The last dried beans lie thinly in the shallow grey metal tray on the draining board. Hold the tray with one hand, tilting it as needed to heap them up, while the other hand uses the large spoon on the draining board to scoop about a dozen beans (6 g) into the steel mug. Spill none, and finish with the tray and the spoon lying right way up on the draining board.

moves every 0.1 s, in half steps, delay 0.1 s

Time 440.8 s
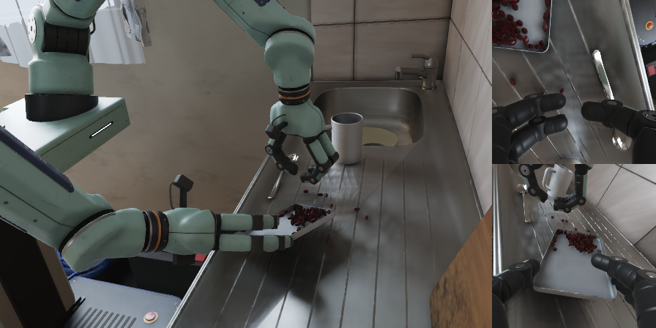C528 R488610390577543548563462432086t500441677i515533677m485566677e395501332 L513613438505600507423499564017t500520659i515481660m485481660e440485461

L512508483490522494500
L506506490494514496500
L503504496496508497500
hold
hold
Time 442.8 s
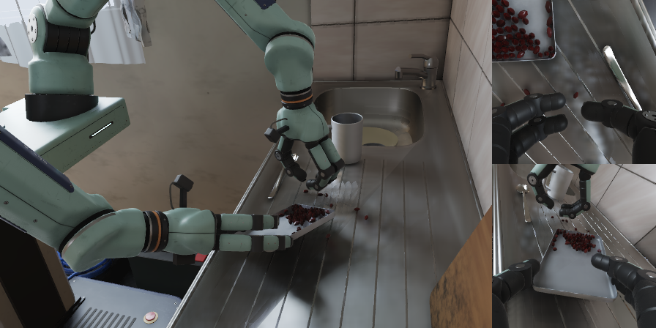C528 R488610390577543548563462432086t500441677i515533677m485566677e395501332 L516615434509600500434506575017t500520659i515481661m485481660e443485465

hold
hold
hold
hold
hold
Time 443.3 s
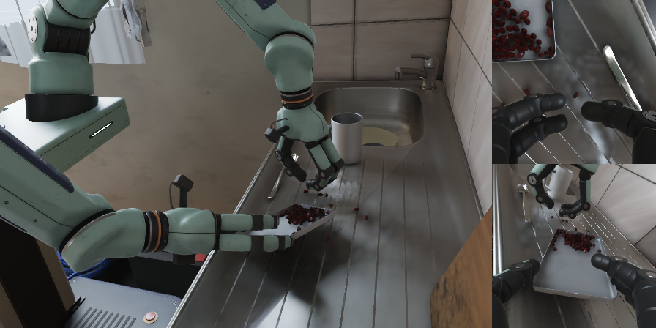C528 R488610390577543548563462432086t500441677i515533677m485566677e395501332 L516615434509600500434506575017t500520659i515481660m485481660e443485465

hold
hold
hold
hold
hold
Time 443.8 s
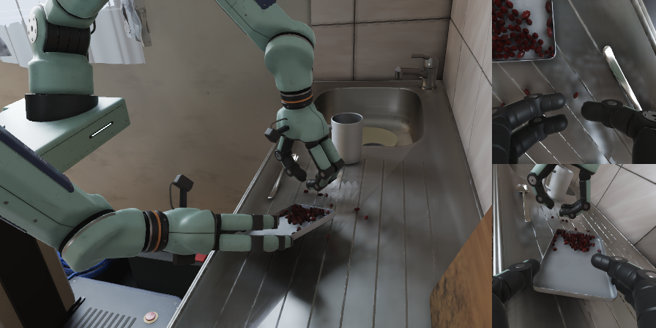C528 R488610390577543548563462432086t500441677i515533677m485566677e395501332 L516615434509600500434506575017t500520659i515481660m485481660e443485465

hold
hold
hold
hold
hold
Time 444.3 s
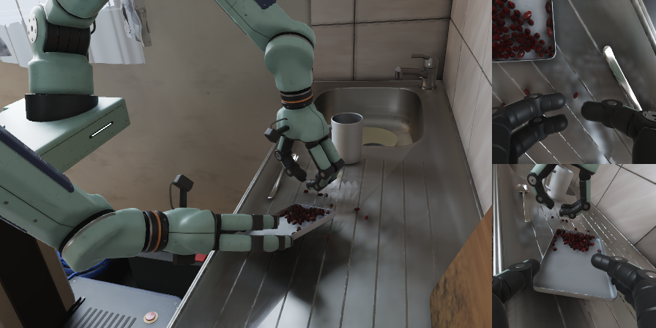C528 R488610390577543548563462432086t500441677i515533677m485566677e395501332 L516615434509600500434506575017t500520659i515481660m485481660e443485465

hold
hold
hold
hold
hold
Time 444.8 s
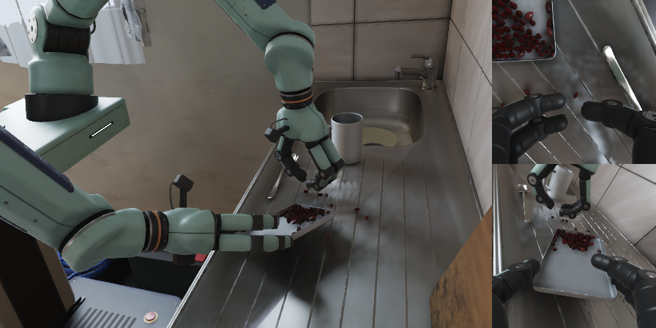C528 R488610390577543548563462432086t500441677i515533677m485566677e395501332 L516615434509600500434506575017t500520659i515481661m485481660e443485465

hold
hold
hold
hold
hold
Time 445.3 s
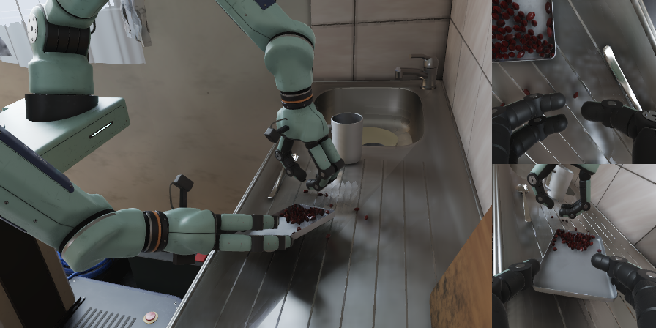C528 R488610390577543548563462432086t500441677i515533677m485566677e395501332 L516615434509600500434506575017t500520659i515481661m485481660e443485465

hold
hold
hold
hold
hold
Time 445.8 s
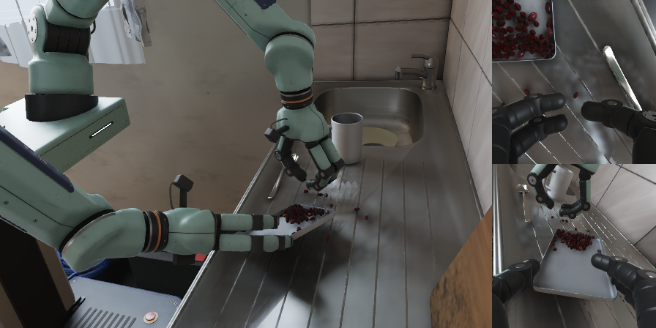C528 R488610390577543548563462432086t500441677i515533677m485566677e395501332 L516615434509600500434506575017t500520659i515481660m485481660e443485465

L496504502500498500500
L496510502500496500500
L496516502500494500500
L497520504500492500500
L497518504500492500500
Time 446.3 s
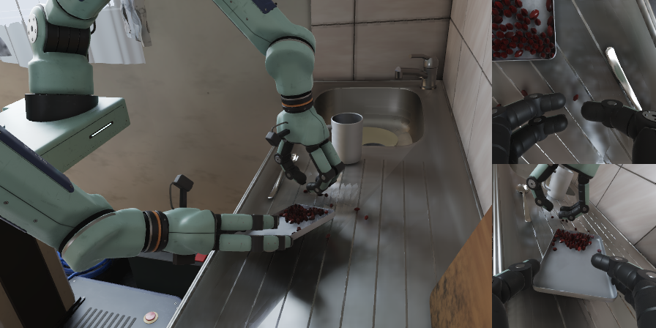C528 R488610390577543548563462432086t500441677i515533677m485566677e396501332 L516618434508600501431505572017t500520659i515481660m485481660e443487464

L496514502500494500500
hold
hold
hold
hold
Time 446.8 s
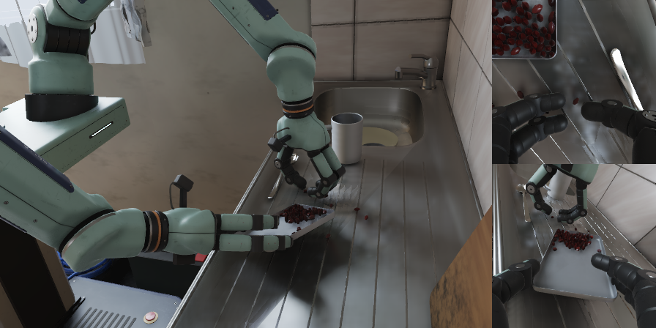C528 R488610390577543548563462432086t500441677i515533677m485566677e395501332 L516619434508600501429505570017t500520659i515481660m485481660e444489463

L496502502
L497504504
L497504504
L496504502
L496504502
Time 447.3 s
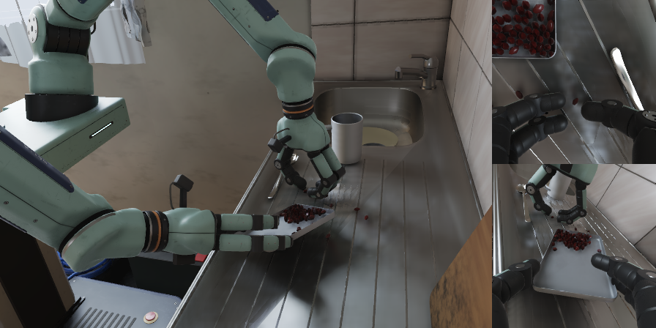C528 R488610390577543548563462432086t500441677i515533677m485566677e395501332 L516620434508600501429505570017t500520659i515481661m485481660e444489463

L496504502t500499500i500501500m500501500
Lt500496500i500505500m500504500
Lt500495500m500505500
Li500506500m500505500
L499504503t500496500i500505500m500505500
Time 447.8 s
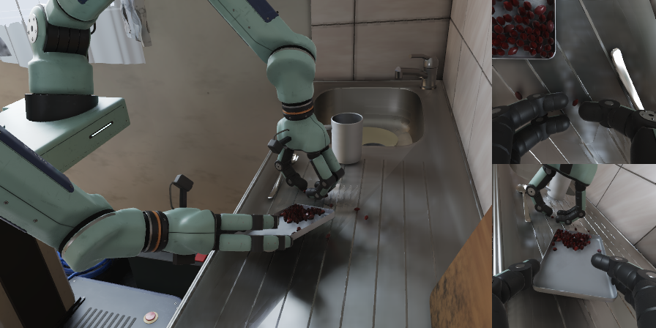C528 R488610390577543548563462432086t500441677i515533677m485566677e396501332 L516620434508600501429505570008t500516659i515485660m485485660e444489463

Lt500497500i500505500m500505500
L497504504t500497500i500505500m500505500
Lt500496500i500505500m500505500
L496504502t500496500m500504500
Lt500496500
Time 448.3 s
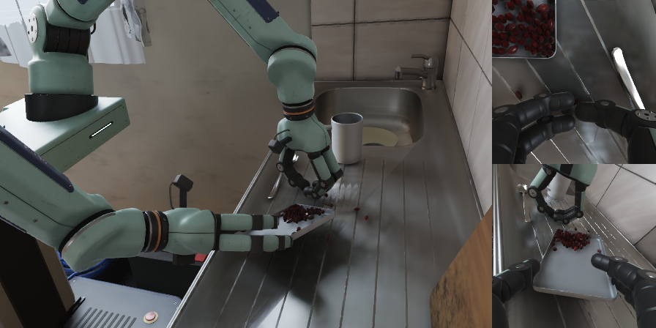C528 R488610390577543548563462432086t500441677i515533677m485566677e396501332 L517620434508600501429505570000t500511658i515492660m485492660e444490463

Lt500496500i500505500m500505500
Lt500496501m500505500
Lt500496501
Lt500501500i500500501m500501499
L496506502t500498498i500502499m500503498
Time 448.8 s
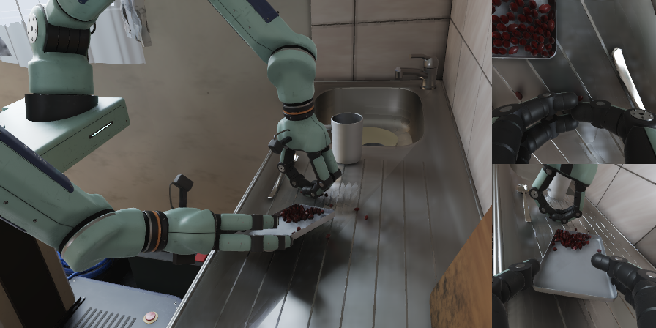C528 R488610390577543548563462432086t500441677i515533677m485566677e396501332 L517620434508600501429505570000t500507659i515496660m485495661e444490463

L496506502t500497497m500505497
Li500502499
L495502503m500504498
Lt500497499
L497504504
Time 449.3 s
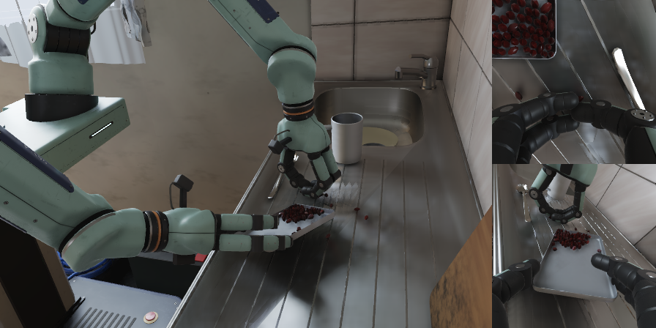C528 R488610390577543548563462432086t500441677i515533677m485566677e395501332 L516621434508600501429505570000t500507658i515496659m485496660e444490463

hold
hold
Rm500465499
hold
hold
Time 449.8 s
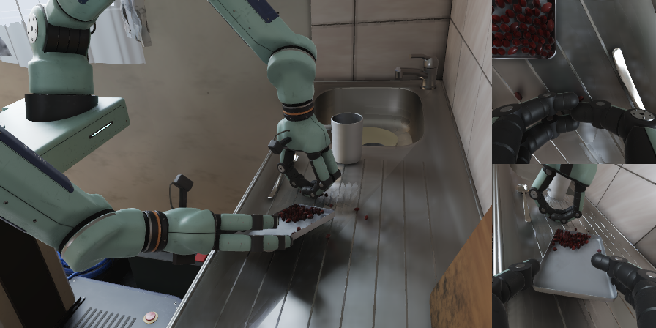C528 R488610390577543548563462432086t500441677i515533677m485566677e395501332 L516621434508600501429505570000t500507658i515496659m485496660e444490463

hold
Rm500463498
hold
hold
hold
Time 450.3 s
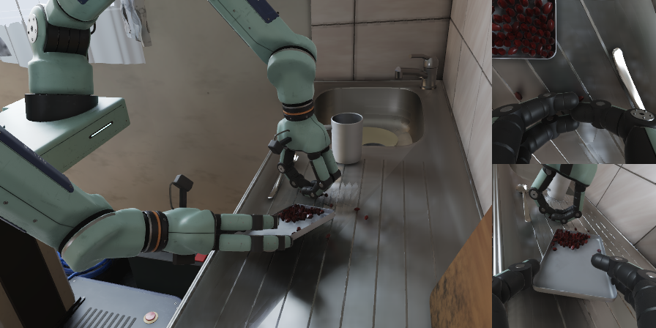C528 R488610390577543547563462432086t500441677i515533677m485566677e396501332 L516621434508600501429505570000t500507658i515496659m485496660e444490463

L496498502501500497500
L496494502
L496488502
L497482504
L497478504
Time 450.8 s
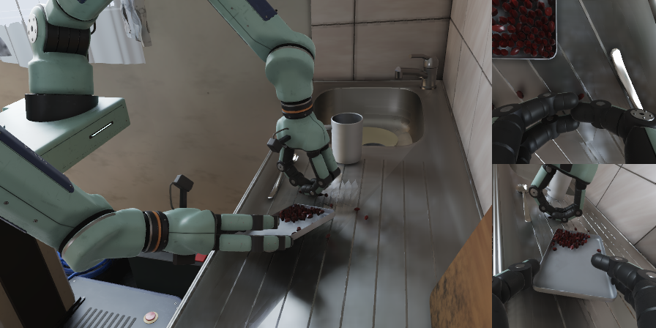C528 R488610390577543548563462432086t500441677i515533677m485566677e396501332 L516619434509600501429506570000t500508658i515496660m485496660e443489463

L498478501
L497480499t500501500i500497500m500497499
L496482502
L496488502
Lt500499500i500500501m500501500
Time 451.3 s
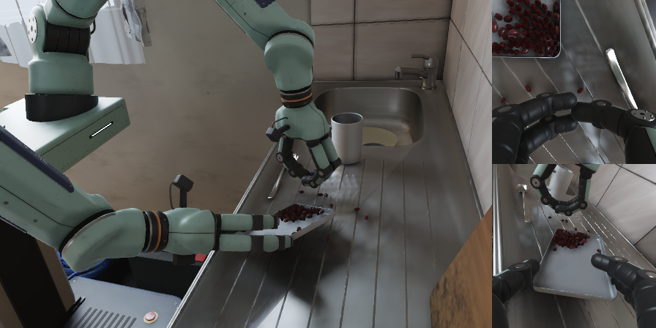C528 R488610390577543548563462432086t500440677i515533677m485566677e396501332 L516614434509600501429506570000t500508658i515494660m485494660e442485464

Li500501500
Lt500497499i500502499m500502499
Lt500499500i500500499m500501500
hold
hold
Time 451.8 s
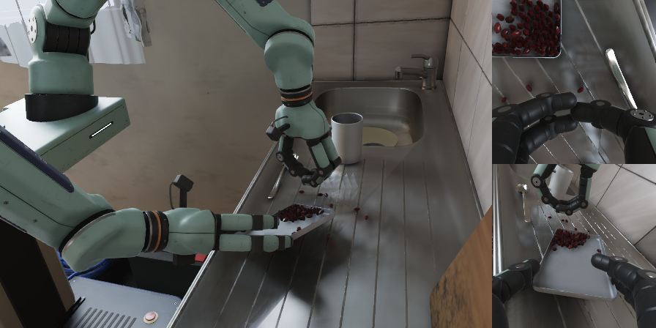C528 R488610390577543548563462432086t500440677i515533677m485566677e395501332 L516613434509600501429506570000t500507659i515494660m485494660e442485464

Li500501500m500500499
Li500501500
hold
hold
Lm500501500
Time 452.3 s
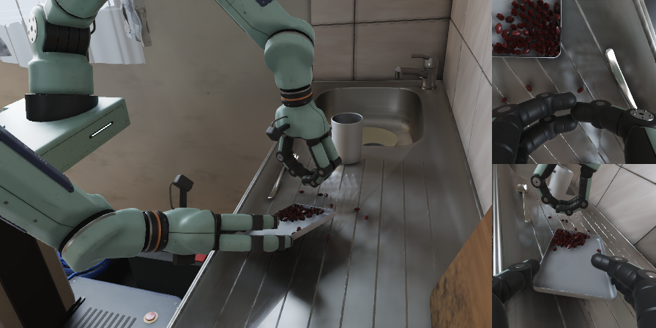C528 R488610390577543548563462432086t500440677i515533677m485566677e395501332 L516613434509600501429506570000t500507659i515494660m485493660e442485464

hold
hold
R497502504503500501500 L495504503500504500500
R497502504504500503500 L490508503500510500500t500502500i500498500m500498500
R497504504506500504500 L487510502501514502500t500507500i500493500m500493500
